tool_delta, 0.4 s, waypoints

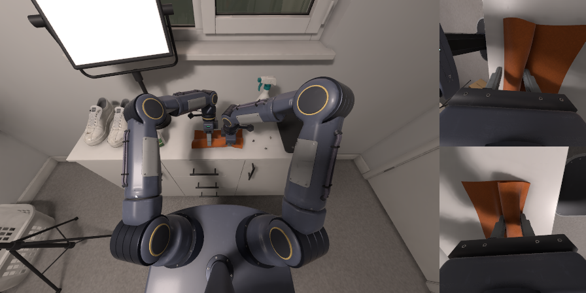R 52 635 459, 1 99 16, 0 16 -99, 31. L -53 634 459, 0 90 -43, 0 43 90, 46. Base. Head 0 56. Camera 662, 0 83 56, 100 0 0

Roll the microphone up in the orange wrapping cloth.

R498498499428499500495 L501499502428500500490 E501499
